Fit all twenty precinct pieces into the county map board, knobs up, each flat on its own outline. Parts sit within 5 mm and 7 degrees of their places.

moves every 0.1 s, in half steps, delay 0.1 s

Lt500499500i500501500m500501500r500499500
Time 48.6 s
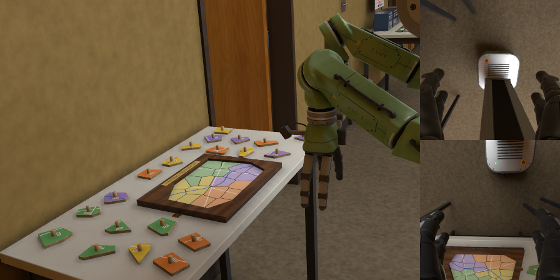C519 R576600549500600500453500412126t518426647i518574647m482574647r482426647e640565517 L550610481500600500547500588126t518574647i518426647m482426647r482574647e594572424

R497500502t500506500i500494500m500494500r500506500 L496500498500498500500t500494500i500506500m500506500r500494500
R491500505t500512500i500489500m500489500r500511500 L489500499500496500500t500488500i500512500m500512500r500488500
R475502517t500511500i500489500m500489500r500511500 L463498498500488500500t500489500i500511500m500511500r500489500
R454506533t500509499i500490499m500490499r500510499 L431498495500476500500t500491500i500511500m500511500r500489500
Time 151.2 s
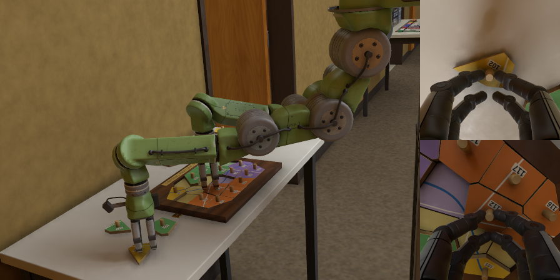C519 R486652592500600500509500400007t518488647i518512647m482506646r482494646e561603604 L443655517500600500485500599010t518512646i518486646m482490647r482510647e521587520

Lt500501500i500499500m500505500r500495500
Lt500497499i500504499m500503499r500497499
Rt500507497i500490496m500493497r500507497 L503498500t500493498i500509497m500507496r500493496
Rt500503499i500495499m500497499r500503499 Lt500492497i500511496m500509495r500491495
Rt500499500i500501500m500501500r500499500 Lt500492497i500511496
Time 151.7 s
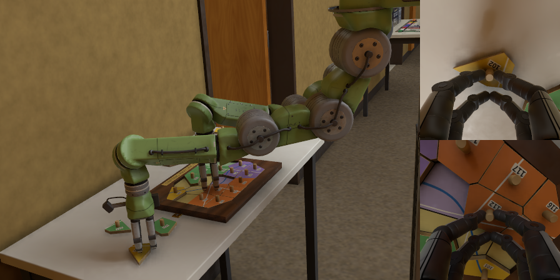C519 R486653592500600500509500400008t518488646i518512647m482506646r482494646e561603604 L443656517500600500485500599008t518511646i518487646m482494646r482506646e520587519

Rt500499500 L503494500
Rt500498500i500502500m500502500r500498500 L503488500
Rt500498500i500502500m500502500r500498500 L503472500
Rt500496500i500504500m500504500r500496500 L504452502500498500500
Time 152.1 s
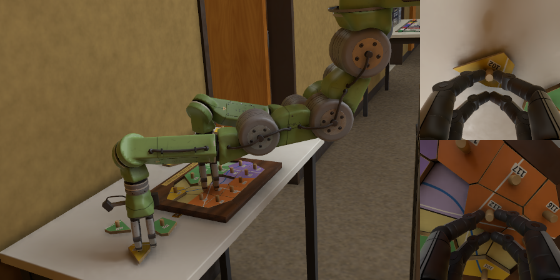C519 R486653592500600500509500400012t518485647i518514647m482508646r482492646e561603604 L443653516500600500485500599008t518511646i518487646m482494646r482506646e521586519

R503492500t500491500i500511499m500512500r500487500 L511442511500488500500
R503482500t500488500i500516499m500516500r500484500 L518444524500474500500
R504472505t500492500i500510500 L530460542499452498500
R506464511500498500500t500497500i500504500 L541480562499430498500
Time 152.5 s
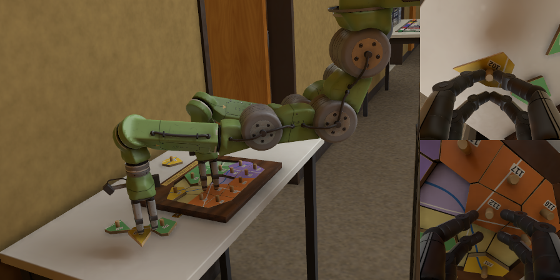C519 R486650592500600500509500400037t518474647i518527647m482522646r482478646e561602604 L446642522500600500465500594008t518511646i518487646m482494646r482506646e524585522

R506468531500494500500r500497500 L546494573500414500500
R507480555500490500500i500499500 L548498579500406500500
R511488580500486500500 L550500580500404497500
R513494596502480499500 L548500579500402497500
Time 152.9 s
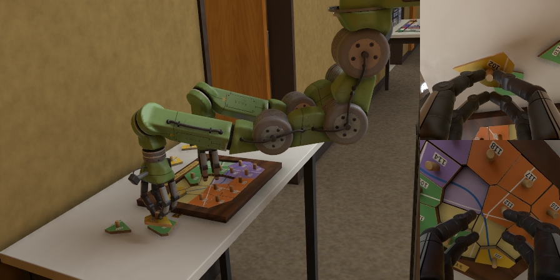C519 R487645603500600500516500401037t518474647i518526647m482525646r482475646e562601609 L456641538499600500414499550008t518511646i518487646m482494646r482506646e532592529

R515498605502478499500 L546500576500402497500
R515500607500480500500m500501501 L544498570502404499500
R514500606500480500500 L544498567500404500500
R515498605502478499500r500499500 L546500566502404499500
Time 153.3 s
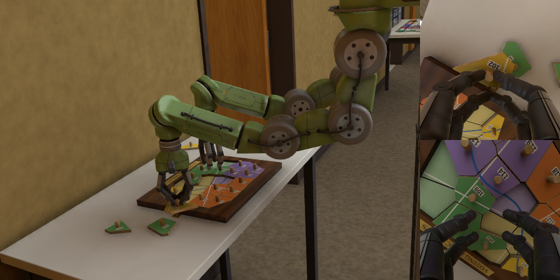C519 R489645627500600500532500405036t518474647i518526647m482526647r482475646e564601619 L465641554499600500402499478008t518511646i518487646m482494646r482506646e538598534

R516498606502478499500 L546498563502402499500
R514498606500480500500 L548500559500402497500
R514498606500480500500e495494526 L550500558500404497500e520506520
R515498605501478502500 L548498556502406499500e523498517
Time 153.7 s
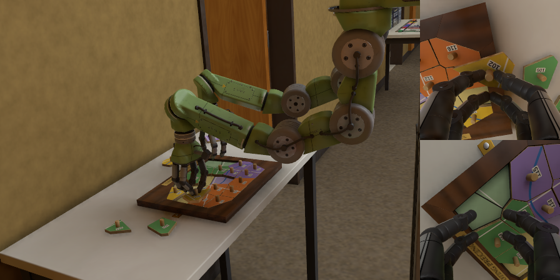C519 R492645650500600500547499412036t518474647i518526647m482526647r482474646e564599629 L475641568500600500443500418008t518511646i518487646m482494646r482506646e543602539

R514498593501482502500e498494527 L545498546500416500500e523496513
R512498577503486500500 L539498538500428500500e519498511
R509498551502490499500 L530500525502450499500e511498507
R505498526500494500500 L517500512502474499500e504496505
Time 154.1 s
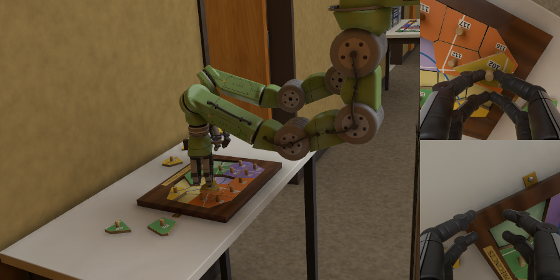C519 R494645668501600500557499418036t518474647i518526647m482526647r482474646e563596638 L483641577499600500493500400008t518511646i518487646m482494646r482506646e548602541

R502498509 L507500502502490499500
L503500500
L502498499
hold
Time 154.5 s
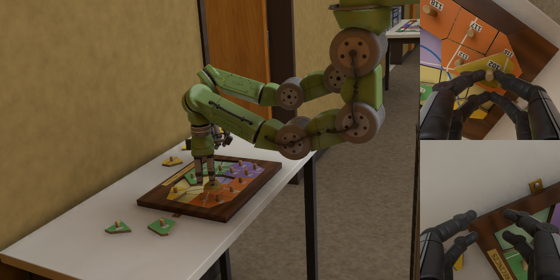C519 R493645669500600500558500418036t518474647i518526647m482526647r482474646e563596638 L484642578500600500497500400008t518511646i518487646m482494646r482506646e549601541

hold
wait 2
R502498496 L501500494
hold
hold
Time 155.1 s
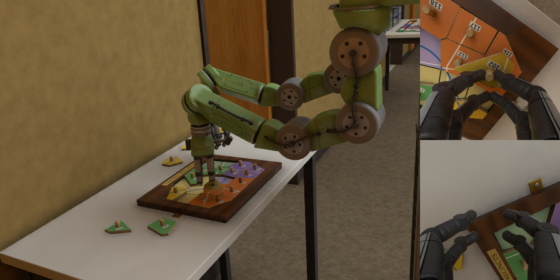C519 R493645669500600500558500418036t518474647i518526647m482526647r482474646e563596638 L484642577500600500497500400008t518511646i518487646m482494646r482506646e549601541

hold
B504498500
B513492500
R500500500 B523486500
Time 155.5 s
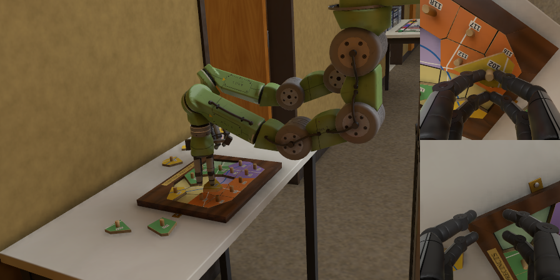C519 R492644670500600500558500418036t518474647i518526647m482526647r482474646e561596640 L483641578500600501497501400008t518511646i518487646m482494646r482506646e547601543

L496502508 B533480501
B540475501
R498504507500500500500 B544473501
B544473501
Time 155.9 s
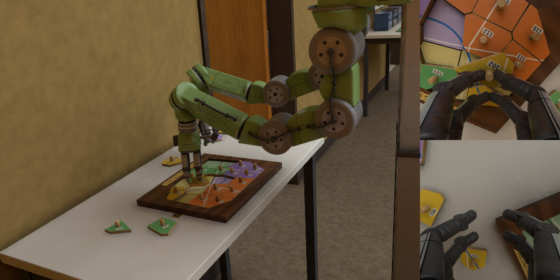C519 R479645686500600500558500419036t518474647i518526647m482526647r482474646e549596656 L470642595500600500497500400008t518511646i518487646m482494646r482506646e535601559

B541475501
B535478500
B528483500
B517490500
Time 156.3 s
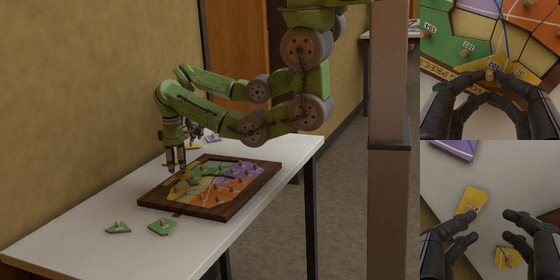C519 R468645701500600500558500419036t518474647i518526647m482526647r482474646e538596670 L459642610500600500497500400008t518511646i518487646m482494646r482506646e524601573

B506496500
hold
hold
hold
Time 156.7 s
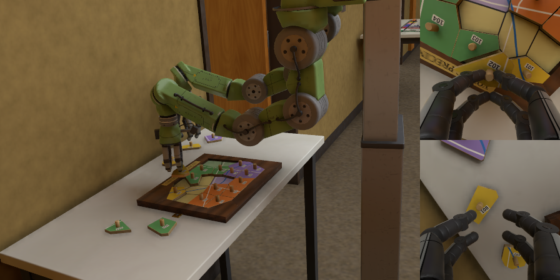C519 R468644701500600500558500419036t518474647i518526647m482526647r482474646e537596671 L458641610500600500497500400008t518511646i518487646m482494646r482506646e523601574

hold
hold
hold
hold
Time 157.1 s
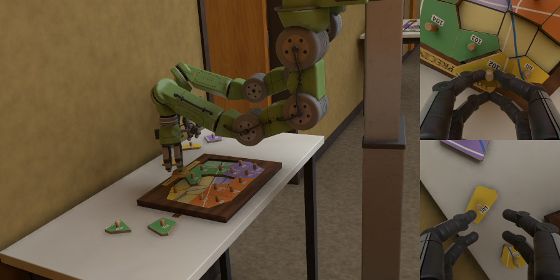C519 R467645702500600500558500419036t518474647i518526647m482526647r482474646e537596672 L457642611500600500497500400008t518511646i518487646m482494646r482506646e523601575

hold
R502496499t500503500i500497500m500497500r500503501
R498498504t500503499i500496499m500495498r500504499 L502500499
R493502511t500507498i500490498m500489497r500509498 L500504500
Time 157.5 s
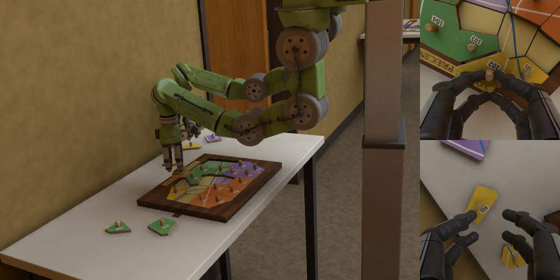C519 R467644702500600500558500419032t518476647i518524646m482524647r482476647e537596672 L458642611500600500497500400008t518511646i518487646m482494646r482506646e523601575

R491506515t500501500i500499500m500498500r500501500 L500510500
R491510515t500503499i500496499m500496499r500504499 L500520500500502500500
R495514509t500498501i500503501m500504501r500497501 L502526499
R498514504 L503524498
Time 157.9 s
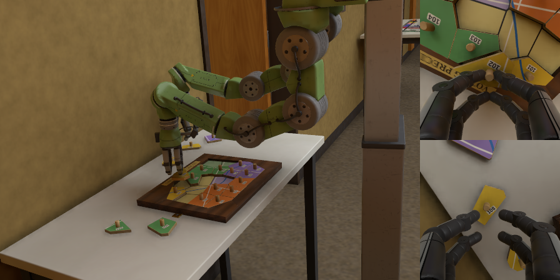C519 R464647705500600500558500419025t518479646i518520646m482519645r482480645e534594674 L458646611500600500496500400008t518511646i518487646m482494646r482506646e523604574

R500510500i500503501 L503518498
Rm500502501 L502510499
hold
hold
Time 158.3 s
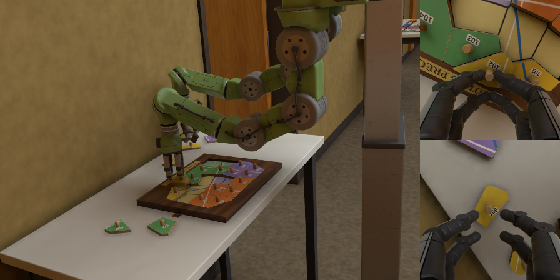C519 R464649706500600500558500419029t518477646i518522647m482523647r482477646e534595674 L458649611500600500496500400008t518511646i518487646m482494646r482506646e523605574

hold
R503510500t500505500i500495500m500495500r500504500
R503522500 L500500500
R502526499t500505500i500495500m500495500r500504500 L500502500
R502524499t500505500i500495500m500495500r500504500 L502504499
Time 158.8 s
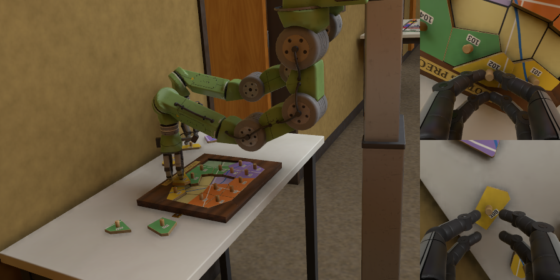C519 R464652706500600500558500419021t518482646i518519647m482519647r482480646e535596674 L457649611500600500496500400008t518511646i518487646m482494646r482506646e523605574

R502516499t500505500i500495500m500495500r500504500 L502508499
R502506499t500505500i500495500m500495500r500504500 L502512499
Rt500505500i500495500m500495500r500504500 L503510500
Rt500500501i500495500m500495500r500504500 L503508500
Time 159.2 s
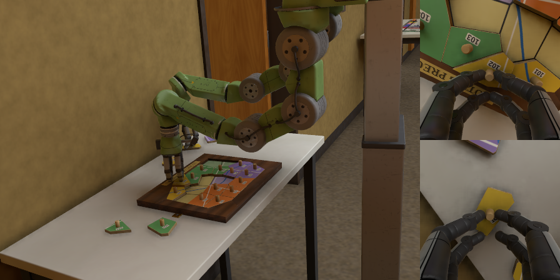C519 R464656706500600500558500419010t518487647i518514647m482514647r482485646e535596674 L457651611500600500496500400008t518511646i518487646m482494646r482506646e523607574

Rt500499500i500500499m500494500r500504500
Ri500500499m500494499r500505500 L502500499
Rm500494499r500505500
Rm500496500r500505500
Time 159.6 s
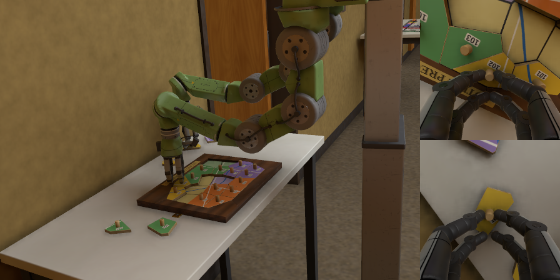C519 R464656706500600500558500419011t518486647i518513647m482507646r482490646e535596674 L458653611500600500496500400008t518511646i518487646m482494646r482506646e524607574

Rr500505500 Lt500495498i500508497m500506497r500494497
Rt500503499i500497499m500498499r500502499 Lt500498499i500503499m500502499r500498499
Rt500506497i500492497m500493496r500507496 Lt500501500i500499500m500499500r500501500
R502494499t500508497i500489496m500490495r500509495 Lt500501500i500499500m500499500r500501500
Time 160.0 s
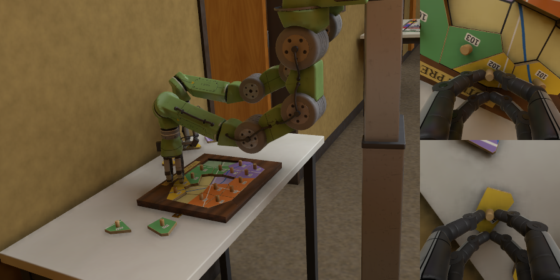C519 R464656706500600500558500419010t518487647i518513646m482505647r482492647e535596674 L458652611500600500496500400009t518511646i518486647m482494646r482507646e524607574

R502484499i500490496 Lt500502500i500498500m500498500r500502500
R503464498r500509496 Lt500502500i500498500m500498500r500502500
R504446495500498500500 L502498499t500505500i500495500m500493500r500507500
R507442477500490500500 L502490499t500510500i500490500m500486500r500514500
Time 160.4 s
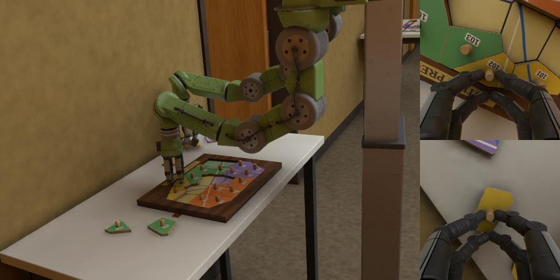C519 R464650706500600500558500419008t518488646i518512646m482505646r482493646e535595674 L458652611500600500496500400014t518514647i518484647m482491646r482509646e524607574

R510448451500482500500 L500480497t500508500i500493500
R515468418500470500500 L497470492i500497500m500491501
R522488387500458497500 L491466482
R525498369500452497500 L474472460
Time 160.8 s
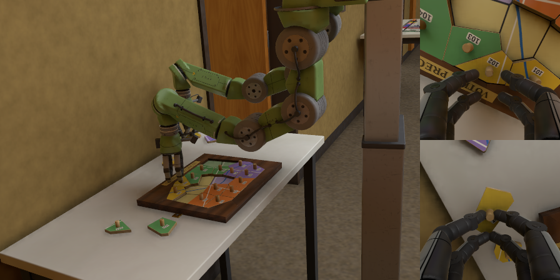C519 R467642693499600500572501430008t518488646i518512646m482505646r482493646e539598665 L457648610500600500496500400030t518523647i518477647m482478646r482522646e522604574

R526498361499448498500 L454482434
R528500360499446498500 L435490413
R526502361499446498500 L424496399
R526502361498446497500 L420498390
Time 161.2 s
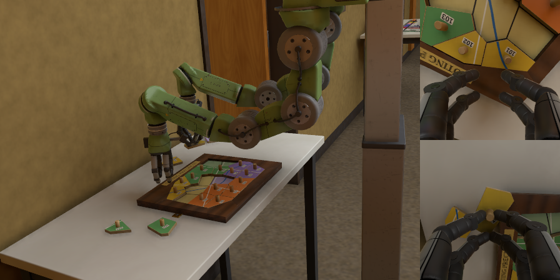C519 R473641663499600501593502463008t518488646i518512646m482505646r482493646e548602652 L445644594501600501496501400030t518523647i518477647m482477647r482522646e514601569

R529500364499446498500 L420500390
R530500363499446498500 L419498388
R530502366499448498500 L420498390498500504500
R527504375499450498500 L425500396
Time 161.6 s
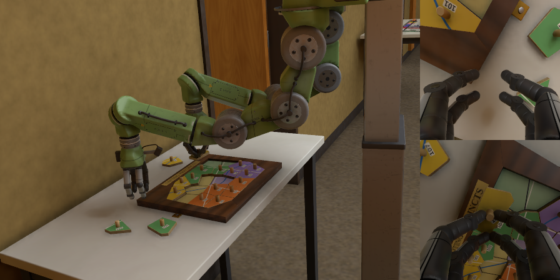C519 R479641633499600500600501503008t518488646i518512646m482505646r482493646e553602641 L428645570501600501496501400030t518523647i518477647m482477647r482522646e501595560

R527512391499454498500 L435504409
R520522421499468498500 L451510434
R513530452497480500500 L471516462
R508526478497490500500 L488514484
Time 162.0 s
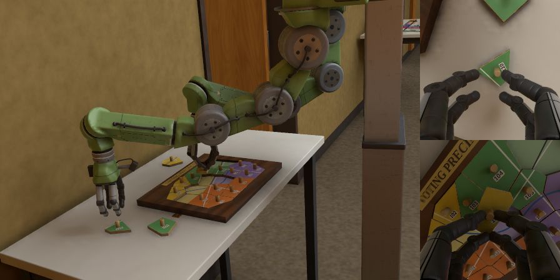C519 R484645612500600501595500531008t518488646i518512646m482505646r482493646e555604635 L415647551501600500496500400030t518523647i518477647m482477647r482522646e491589553

R504518495 L499510498
R503510500
L504500502
hold
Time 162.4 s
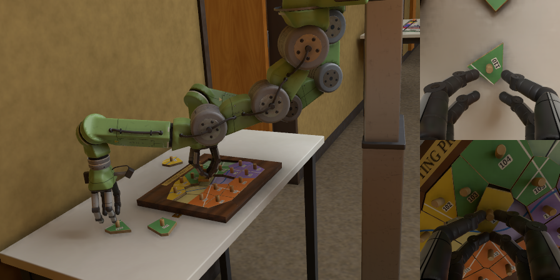C519 R484649610500600500594500534008t518488646i518512646m482505646r482493646e555605635 L414649550500600500496500400030t518523647i518477647m482477647r482522646e491590553

hold
hold
hold
R502498503
R502498506 L504496505
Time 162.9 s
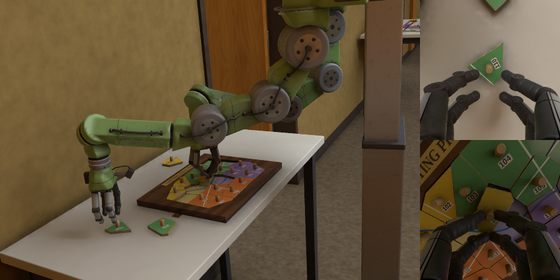C519 R484649610500600500594500534008t518488646i518512646m482505646r482493646e555605635 L414649550500600500496500400030t518523647i518477647m482477647r482522646e491590553

hold
hold
L503498500
hold
R503500500500502500500 L503504500t500495500i500505500m500506500r500496501
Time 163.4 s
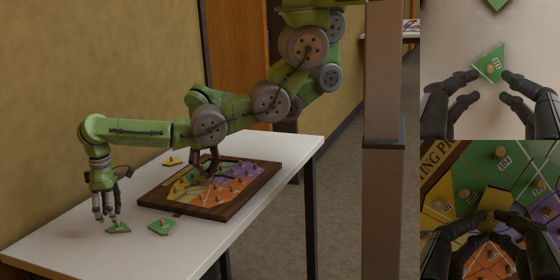C519 R484649611500600500594500534008t518488646i518512646m482505646r482493646e555605635 L414649551500600500496500400030t518523647i518477647m482477647r482522646e491590553

R504502499500506500500 L504514502
L504522502t500495500i500505500m500506500r500496500
R503502500 L503524500t500495500i500505500m500506500r500494500
R501504502 L503518500t500495500i500505500m500506500r500494500
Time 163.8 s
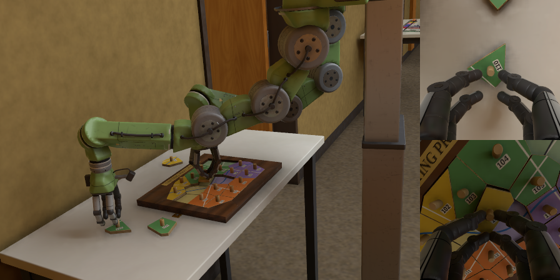C519 R484649610500600500595500531008t518488646i518512646m482505646r482493646e555606635 L414653551500600500496500400019t518517647i518482647m482483647r482518647e491591553

R501508502 L503510500t500495500i500505500m500506500r500495500
R502512503498502501500 Lt500495500i500505500m500506500r500494500
R504512505 Lt500495500i500505500m500506500r500494500
R504506505 Lt500501500i500500499m500506500r500494500
